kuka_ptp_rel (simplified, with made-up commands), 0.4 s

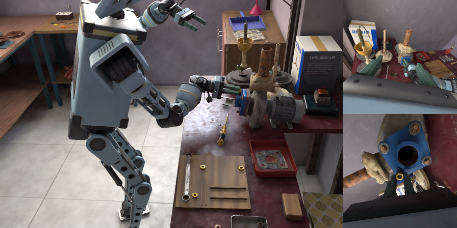R joints 47 -1 -53 77 -56 -76 1, 606 -70 904, 91 -38 -16, -8 22 -97, 18. L joints 65 55 -28 130 -110 57 14, 491 167 1180, 64 -67 -38, -72 -69 0, 90. Torso joints 473. Base. Camera -49 -1456 1773, 18 82 -55, 97 -25 -6

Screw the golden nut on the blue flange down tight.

R: PTP_REL {A1 -2.55, A2 -1.93, A3 4.40, A4 0.49, A5 -3.26, A6 3.27, A7 23.75}
R: GRIP(33.3)
L: PTP_REL {A1 0.05, A2 -0.02, A3 0.00, A4 0.02, A5 -0.01, A6 0.04, A7 0.03}
